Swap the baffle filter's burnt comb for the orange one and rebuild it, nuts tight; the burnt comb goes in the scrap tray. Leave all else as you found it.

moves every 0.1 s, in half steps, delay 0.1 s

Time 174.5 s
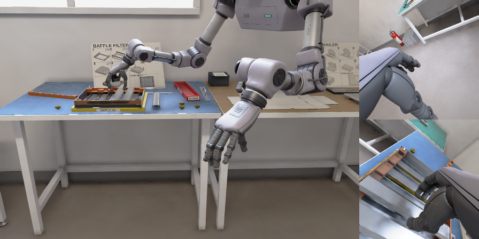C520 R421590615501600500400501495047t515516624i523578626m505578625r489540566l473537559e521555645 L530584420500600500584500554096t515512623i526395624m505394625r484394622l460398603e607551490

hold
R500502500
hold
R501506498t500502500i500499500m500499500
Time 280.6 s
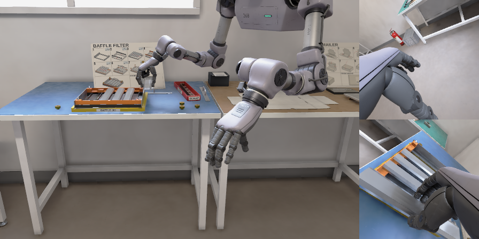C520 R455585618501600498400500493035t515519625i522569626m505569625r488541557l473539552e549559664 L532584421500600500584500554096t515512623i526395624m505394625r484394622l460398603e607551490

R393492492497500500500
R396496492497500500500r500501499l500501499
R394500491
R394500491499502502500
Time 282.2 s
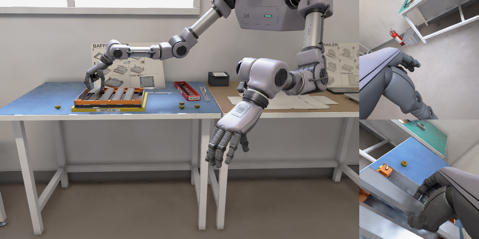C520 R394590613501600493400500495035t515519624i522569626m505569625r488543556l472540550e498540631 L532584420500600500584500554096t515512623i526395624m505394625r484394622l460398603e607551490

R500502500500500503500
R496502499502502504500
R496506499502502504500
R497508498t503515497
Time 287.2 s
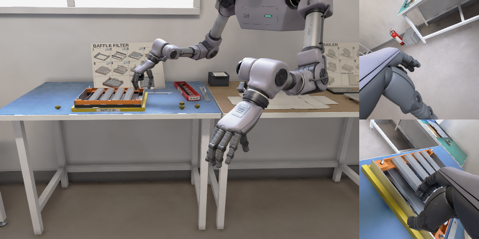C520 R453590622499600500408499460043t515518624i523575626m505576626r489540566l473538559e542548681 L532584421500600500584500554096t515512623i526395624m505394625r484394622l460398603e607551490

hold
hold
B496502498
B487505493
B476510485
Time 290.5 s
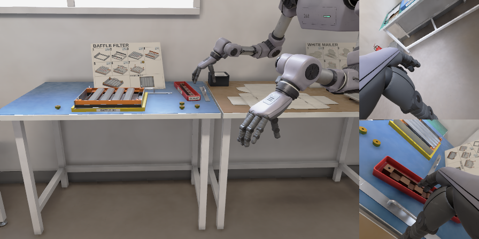C520 R535591663500600500401500485096t515489623i526605625m505605626r485599623l463589608e636548696 L558584447500600500595500530096t515512623i526395624m505394625r484394622l460398603e649551495

Rt500506502i500497501m500499500r500499500l502493502
R500506500t500510502i499493501m500495500r500495500l502491504
R501516498t500513501i499490501m500492500r501491500l502491503
R501520498t500512500i499490500m500490500r501490500l501494501
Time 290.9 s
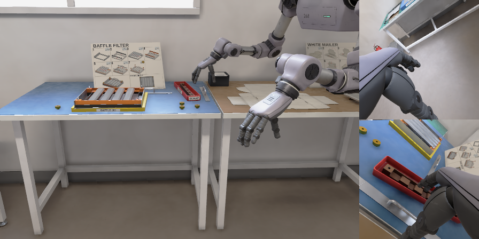C520 R535591663500600500401500485095t515493624i526602625m505605625r484602622l463590609e636548696 L558584447500600500595500530096t515512623i526395624m505394625r484394622l460398603e649551495

R501520498t500510500i499490500m500489500r501490500l502492500
R500514500t500509500i499490500m500489500r501489500l502491500
Rt500510500i499490500m500489500r501489500l502490500
Rt500511500i499490500m500489500r501489500l502490500
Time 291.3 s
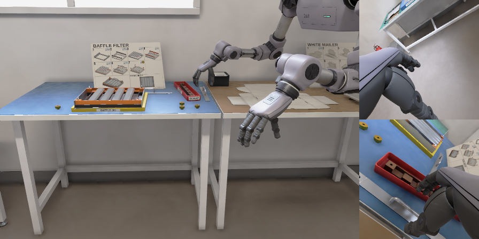C520 R535595662500600500401500485068t515507625i524588626m505591625r485589622l465580610e637550693 L558584447500600500595500530096t515512623i526395624m505394625r484394622l460398603e649551495

Rt500510500i499489500m500489500r501489500l502490500
Rt500510500i499489500m500489500r501489500l501497500
Rt500509500i499489500m500489500r501489500l501496500
Rt500509500i499494500m500489500r500495500
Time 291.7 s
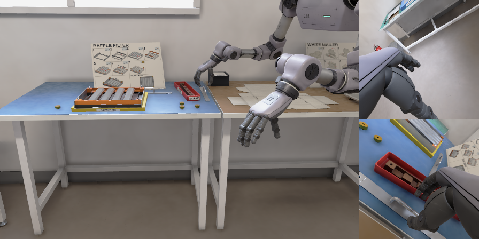C520 R535595662500600500401500485042t515519625i523575626m505577625r487575622l467569610e637551693 L558584447500600500595500530096t515512623i526395624m505394625r484394622l460398603e649551495

Rt500503500i499494500m500495500r500495500
R499500502t500503500m500495500r500497500
Rt500503499i500496499m500499500
Rt500501500i500499500
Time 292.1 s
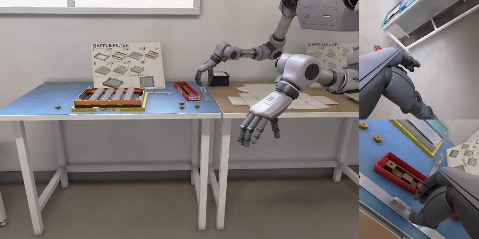C520 R535595662500600500401500485026t515526625i522566626m505568625r487567622l468567610e637550693 L558584447500600500595500530096t515512623i526395624m505394625r484394622l460398603e649551495

Rt500501500m500499500r500499500
R501502498i500501500
R501512498
R501522498
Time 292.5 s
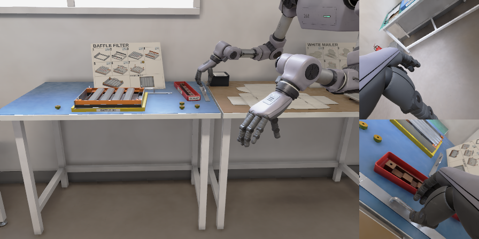C520 R535595662500600500401500485022t515528624i522565625m505566625r488566622l468567610e637550693 L558584447500600500595500530096t515512623i526395624m505394625r484394622l460398603e649551495

R501528498500502500500
R500526500
R500522500
R500516500
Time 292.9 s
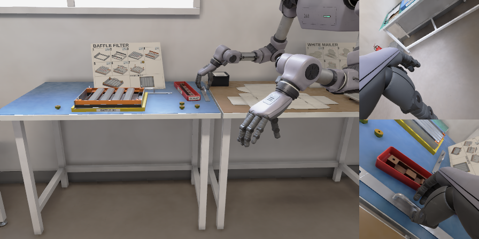C520 R535601662500600500401500486022t515528624i522565625m505566625r488566622l468567610e638553689 L558584447500600500595500530096t515512623i526395624m505394625r484394622l460398603e649551495

hold
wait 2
Rt500501500i500499500m500499500r500499500l500498500
Rt500505500i500496500m500495500r500495500l501495500
Ri500495500m500495500l501494500
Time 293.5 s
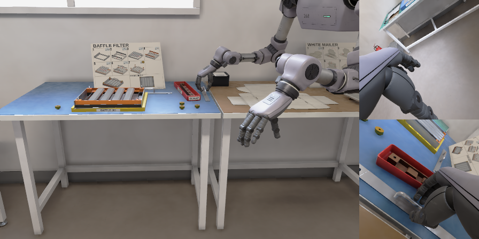C520 R535602662500600500401500486022t515528624i522565625m505566625r488565622l468566610e638554688 L558584447500600500595500530096t515512623i526395624m505394625r484394622l460398603e649551495

Rt500505500i500495500m500495500r500495500l501494500
Rt500505500i500495500m500495500r500495500l501494500
Rt500505500i500495500m500495500r500495500l501494500
Rt500505500i500495500m500495500r500494500l501494500
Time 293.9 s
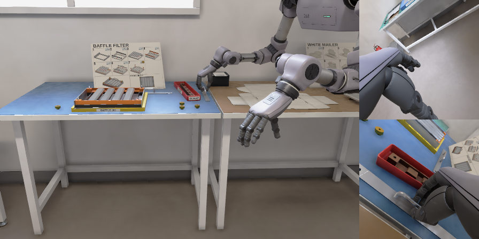C520 R535602662500600500401500486010t515534625i522559625m505559625r488559622l469559610e638554688 L558584447500600500595500530096t515512623i526395624m505394625r484394622l460398603e649551495

Rt500505500i499495500m500494500r500494500l501495500
Rt500500499i499495500m500494500r500495500
Rt500504498i500498499m500500499r500496500l501497499
Rt501510496i500496497m500500498r500498499
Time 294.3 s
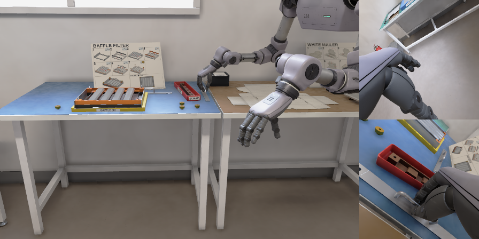C520 R535602662500600500401500486001t515538625i521554626m505553626r489553622l471553610e638554688 L558584447500600500595500530096t515512623i526395624m505394625r484394622l460398603e649551495

Rt502517494i500494497m500500498r500497499
Rm500498498r500496498
Ri499493497m500497499
Rt501510496i499491496
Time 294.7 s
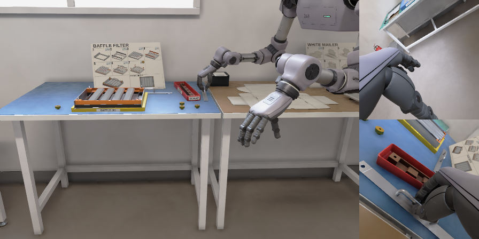C520 R536603662500600500401500486000t516542623i521555625m505553624r489551622l471550609e638554688 L558584447500600500595500530096t515512623i526395624m505394625r484394622l460398603e649551495

hold
R497496500
hold
hold
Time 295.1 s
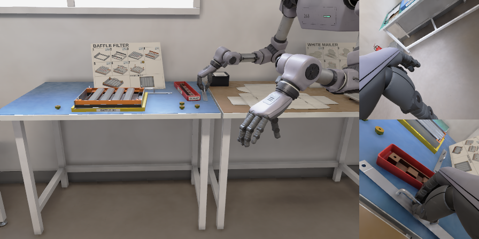C520 R535603662500600500401500486000t516542623i521554625m505551624r489550622l471551609e638554688 L558584447500600500595500530096t515512623i526395624m505394625r484394622l460398603e649551495

hold
Rl499503500
Rt501510497i499494498
hold
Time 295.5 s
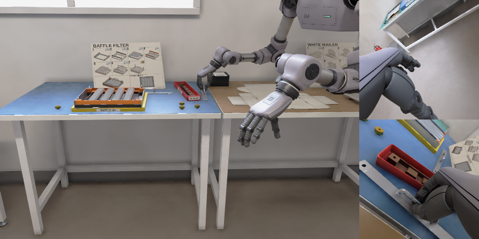C520 R535602662500600500401500486000t516542623i521554625m505551624r489550622l471551609e638554688 L558584447500600500595500530096t515512623i526395624m505394625r484394622l460398603e649551495

hold
Rl500500499
hold
hold
hold
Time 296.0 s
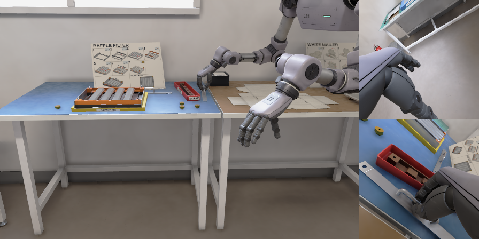C520 R535602662500600500401500486000t516543623i521555625m505552624r489550622l471553608e638554688 L558584447500600500595500530096t515512623i526395624m505394625r484394622l460398603e649551495

hold
R500488500
R500478500500498500500
R500464500500494500500
R498454499500490500500
R492454497500480500500
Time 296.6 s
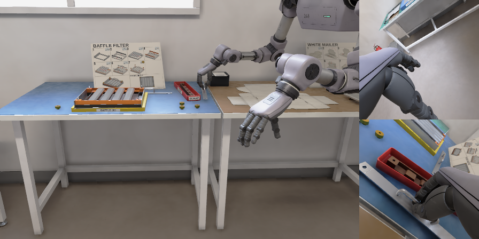C520 R535598662500600500401500484000t516543623i521555625m505552624r489550622l471553608e637552691 L558584447500600500595500530096t515512623i526395624m505394625r484394622l460398603e649551495

R488460493500470500500
R486464489500466500500
R484468488500464500500
R481474486498464499500
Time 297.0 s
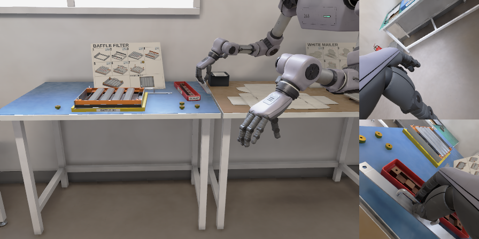C520 R533590661500600500406500466000t516543623i521555625m505552624r489550621l471553608e632545699 L558584447500600500595500530096t515512623i526395624m505394625r484394622l460398603e649551495

R480478483498464499500
R479480482500466500500
R478484483500466500500
R476486482500464500500
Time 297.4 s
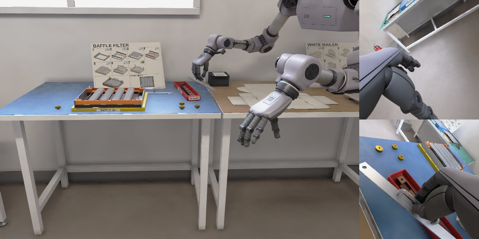C520 R530586657500600500418500443000t516543623i521555625m505552624r489550621l471553608e625542701 L558584447500600500595500530096t515512623i526395624m505394625r484394622l460398603e649551495

R476488482500464500500
R477488480500464500500
R477490480500466500500
R477492480500464500500
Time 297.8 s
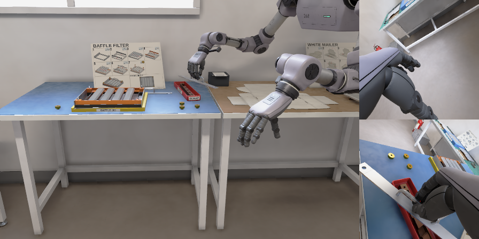C520 R525583654500600500435500424000t516543623i521555625m505552624r489550621l471553608e616543696 L558584447500600500595500530096t515512623i526395624m505394625r484394622l460398603e649551495

R476494482500464500500
R476494482500466500500
R476494479500466500500
R476494479500464500500
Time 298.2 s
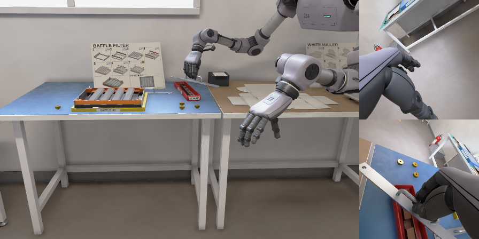C520 R520582650500600500457500410000t516543623i521555625m505552624r489550621l471553608e606545688 L558584447500600500595500530096t515512623i526395624m505394625r484394622l460398603e649551495

R476494479500464500500
R474496478500464500500
R474496478500466500500
R472496477500466500500
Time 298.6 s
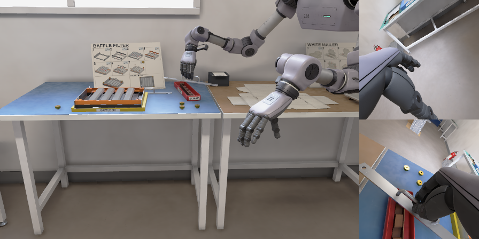C520 R515582645500600500482500402000t516543623i521555625m505551624r489550621l471553608e595545677 L558584447500600500595500530096t515512623i526395624m505394625r484394622l460398603e649551495

R471496478500466500500
R472498477501468498500
R476498479503474500500
R485498486502482501500
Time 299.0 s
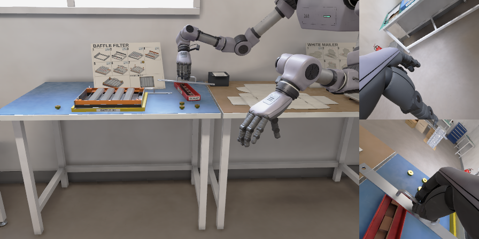C520 R509581640500600499507499400000t516543623i521555625m505551624r489550621l471553608e584541665 L558584447500600500595500530096t515512623i526395624m505394625r484394622l460398603e649551495

hold
R499498502
Rl500498499
B501500500
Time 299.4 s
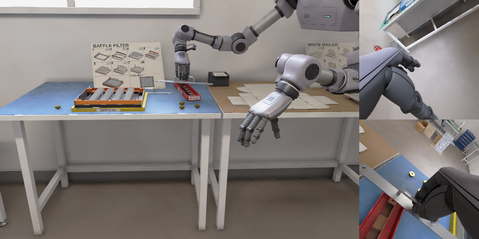C520 R507581639500600500515500401000t516543623i521555625m505551624r489550621l471553608e580538661 L558584447500600500595500530096t515512623i526395624m505394625r484394622l460398603e649551495

B506498500
R500498500 B514495500
B524492500
B534489500
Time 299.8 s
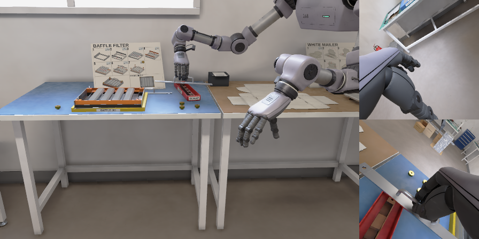C520 R505582639500600500515500401000t516543623i521555625m505551624r489550621l471552607e577539661 L556584447500600500595500530096t515512623i526395624m505394625r484394622l460398603e647551495

B543486500
B551483501
B557481501
B562479500
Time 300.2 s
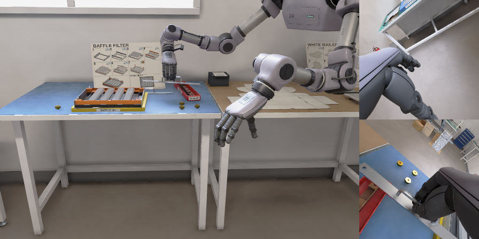C520 R487581639500600500515500401000t516543623i521555625m505551624r489550621l471552607e560539661 L538584447500600500595500530096t515512623i526395624m505394625r484394622l460398603e629551495

B564478500
B567478500
B567478501
B564479500
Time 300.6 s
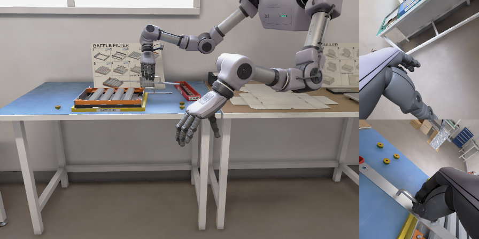C520 R459582639500600500515500401000t516543623i521555625m505551624r489550621l471552607e531539661 L510584448500600500595500531096t515512623i526395624m505394625r484394622l460398603e601551495

B561479500
B556481500
B550483501
B543486500
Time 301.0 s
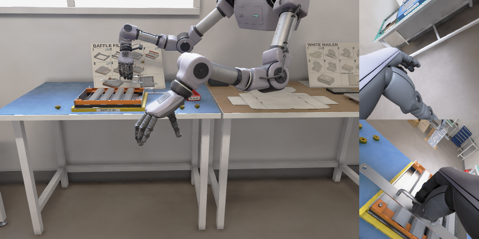C520 R431581639500600500515500401000t516543623i521555625m505551624r489550621l471552607e504539662 L482584448500600500595500531096t515512623i526395624m505394625r484394622l460398603e573551496

B534489500
B524492500
B515495500
hold
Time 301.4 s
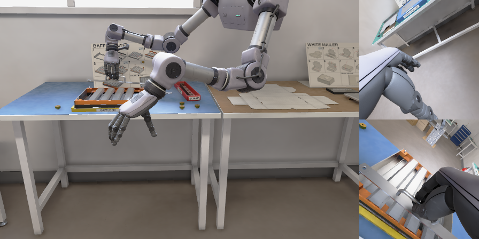C520 R414581639500600500515500401000t516543623i521555625m505551624r489550621l471552607e487538662 L466584448500600500595500531096t515512623i526395624m505394625r484394622l460398603e557551496

hold
hold
hold
hold
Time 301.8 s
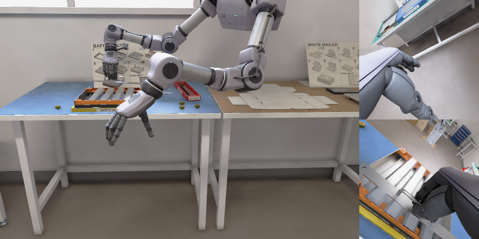C520 R414581639500600500515500401000t516543623i521555625m505551624r489550621l471552607e486539662 L465584448500600500595500531096t515512623i526395624m505394625r484394622l460398603e556551496

hold
hold
R501506508500496497500
R500514517500494493500
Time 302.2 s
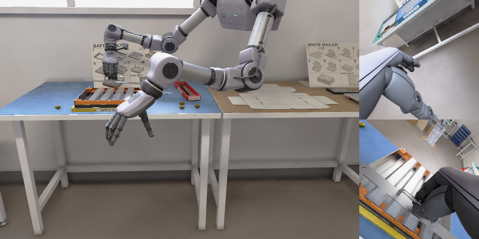C520 R413581639500600500515500401000t516543623i521555625m505551624r489550621l471552607e486539662 L465584448500600500595500531096t515512623i526395624m505394625r484394622l460398603e556551496

R499518522502492491500
R498518519500492493500
R499516512
R499510504
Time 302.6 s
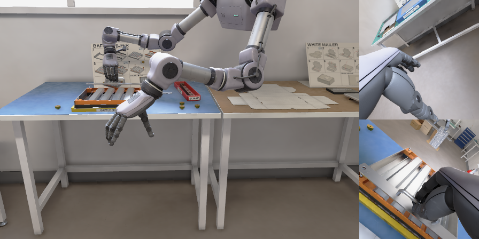C520 R414585643505600500520499402000t516543623i521555625m505551624r489550621l471552607e482535660 L465584448500600500595500531096t515512623i526395624m505394625r484394622l460398603e556551496

R500506500
R500506497
R498504499
R497502500
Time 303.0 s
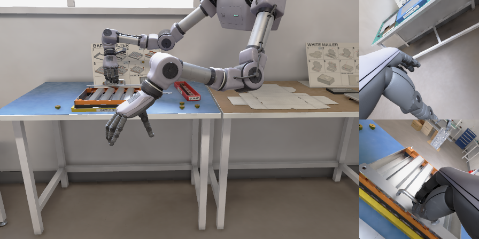C520 R414587644506600500520499402000t516543623i521555625m505551624r489550621l471552607e482534660 L465584448500600500595500531096t515512623i526395624m505394625r484394622l460398603e556551496

R498500503
R500500503
R503500502
R504500498
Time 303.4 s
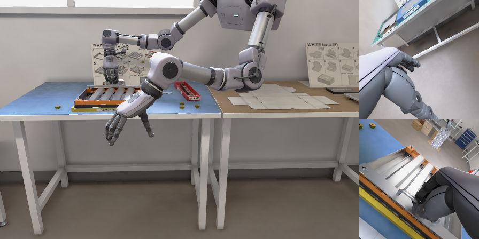C520 R413588644506600500520499402000t516543623i521555625m505551624r489550621l471552607e481534660 L465584448500600500595500531096t515512623i526395624m505394625r484394622l460398603e556551496

R501500496
R498500496
R497500500
hold
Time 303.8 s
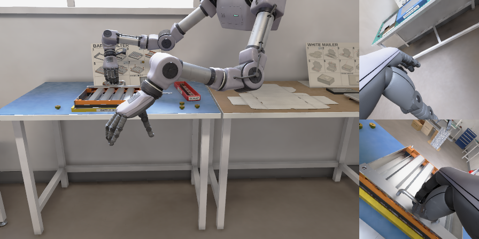C520 R414588643506600501520499402000t516543623i521555625m505551624r489550621l471552607e482535660 L465584448500600500595500531096t515512623i526395624m505394625r484394622l460398603e556551496

hold
hold
hold
hold
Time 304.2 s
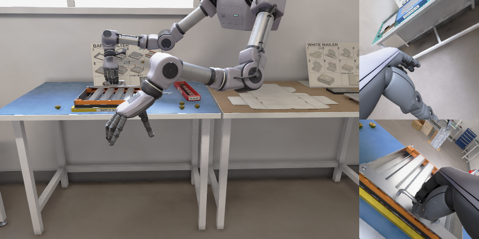C520 R414589644506600500520499402000t516543623i521555625m505551624r489550621l471552607e482534659 L465584448500600500595500531096t515512623i526395624m505394625r484394622l460398603e556551496

R502500501
hold
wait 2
R500506500501500498500
R500514500
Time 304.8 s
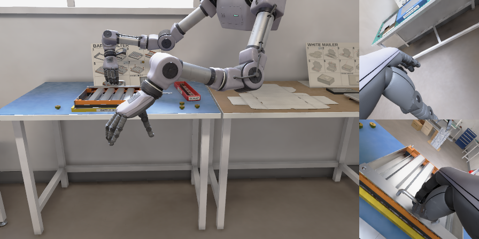C520 R414589644506600501520499402000t516543623i521555625m505551624r489550621l471552607e482535660 L465584448500600500595500531096t515512623i526395624m505394625r484394622l460398603e556551496

R500510500501500498500
R500504500
R500500500
Rl500499500
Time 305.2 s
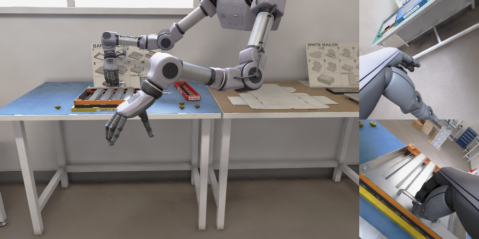C520 R414591644507600501520500402000t516543623i521554625m505551624r489549621l471552607e481534659 L465584448500600500595500531096t515512623i526395624m505394625r484394622l460398603e556551496

R500500500t501507497i500495498
Rt500502499i500498499m500499500r500499500
Rt500499500i500501500m500501500r500501500l500501500
hold
Rt500499500i500501500m500502500r500502500l500502500
Rt500499500i500501500m500502500r500502500l500502500
Rt500497500i500503500m500504500r500503500l499504500
Rt500493500i501507500m500508500r499509500l498508501
Rt500489501i501509500m500510501r499513500l498510502
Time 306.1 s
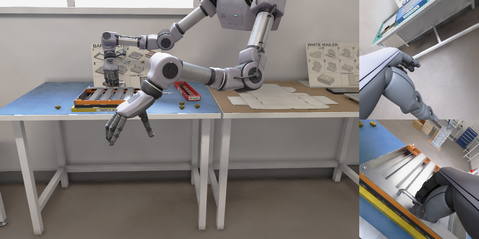C520 R414591644507600501520500402000t516541623i521557625m505554624r489552621l470554607e481534658 L465584448500600500595500531096t515512623i526395624m505394625r484394622l460398603e556551496

Ri501506500m500508501l498509502
Rt499494501m500505501r499507501
hold
R500498500l500501500
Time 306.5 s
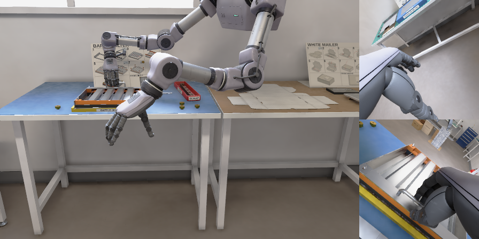C520 R414591644507600501520500402019t516530624i522565625m505564625r488565621l468565609e481534658 L465584448500600500595500531096t515512623i526395624m505394625r484394622l460398603e556551496

R500488500t500499500l500501500
R500476500
R500456500
R506444505
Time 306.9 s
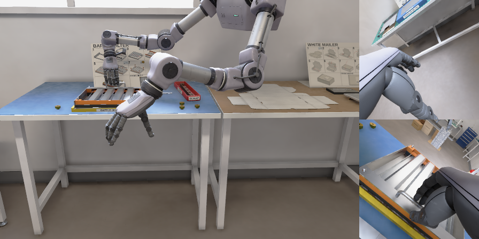C520 R414588644507600501520500402021t515529624i522565625m505565625r488566622l468566609e481534659 L465584448500600500595500531096t515512623i526395624m505394625r484394622l460398603e556551496

R530446520499502502500
R561460536
R584480545499502502500
R591496548499502502500
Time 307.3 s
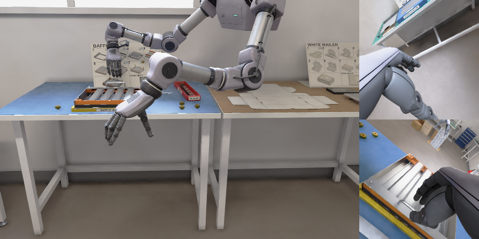C520 R420578647505600501519500402022t515528624i522565625m505565625r488566622l468566609e489539669 L464584448500600500595500531096t515512623i526395624m505394625r484394622l460398603e556551496

R591506548498504503500
R591514548498504503500
R585530544
R576548539497502500500
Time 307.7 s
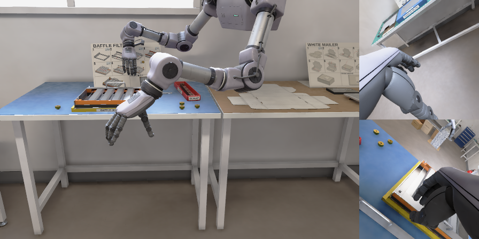C520 R438578657502600501517501402022t515528624i522565625m505565625r488566622l468566609e508539694 L465584448500600500595500531096t515512623i526395624m505394625r484394622l460398603e556551496

R554562528498504503500
R532566517
R514554508499502502500
R506540502
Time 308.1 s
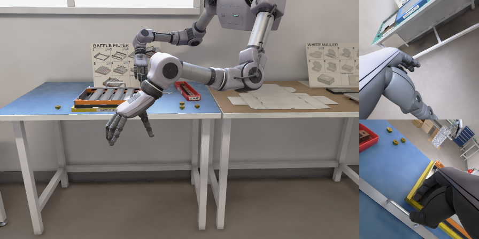C520 R451590663500600501516501401022t515528624i522565625m505565625r488566622l468566609e521534706 L465584448500600500595500531096t515512623i526395624m505394625r484394622l460398603e556551496

R502520501
hold
hold
hold
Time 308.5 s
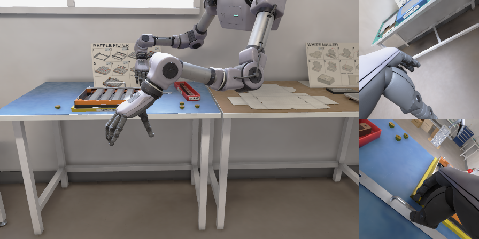C520 R451595663500600500515500401022t515528624i522565625m505565625r488566622l468566609e522537704 L465584448500600500595500531096t515512623i526395624m505394625r484394622l460398603e556551496

R500510500
R500520500499502502500
R501526498
R502526501
R500524500
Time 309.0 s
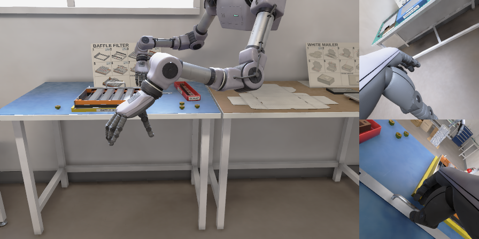C520 R451599663500600500514500401022t515528624i522565625m505565625r488566622l468566609e523539703 L465584448500600500595500531096t515512623i526395624m505394625r484394622l460398603e556551496

R500518500
R500510500
R500504500
hold
